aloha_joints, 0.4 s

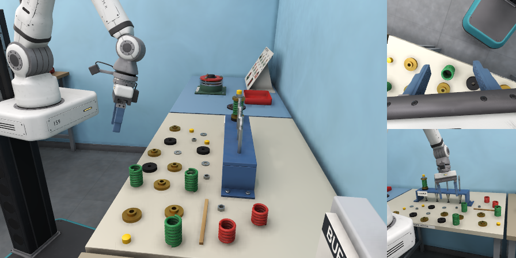R joints 3 24 126 -22 42 -22, 438 -74 199, -17 -24 -96, -62 78 -9, 72. Torso joints 591. Base. Camera 928 -724 507, -32 87 -38, 94 35 1
[0.047, 0.412, 2.197, -0.385, 0.731, -0.391, 0.65, 0.591, 0.000, 0.000, 0.000]

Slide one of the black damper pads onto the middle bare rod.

[-0.171, 0.669, 2.091, -0.579, 0.727, -0.368, 0.65, 0.591, 0.000, 0.000, 0.000]
